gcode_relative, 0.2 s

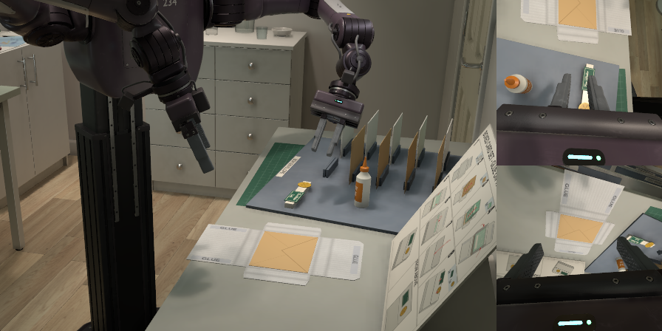R 456 -89 204, 20 34 -92, -86 51 0, 110. L 413 254 134, 20 -58 -79, -81 -55 21, 24. Base. Camera 1375 -699 600, -74 57 -36, 61 79 2

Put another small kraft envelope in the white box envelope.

T2 G91 G1 X-26.3 Y38.0 Z6.4 A2.3 B-2.9 C-0.6 S24.0
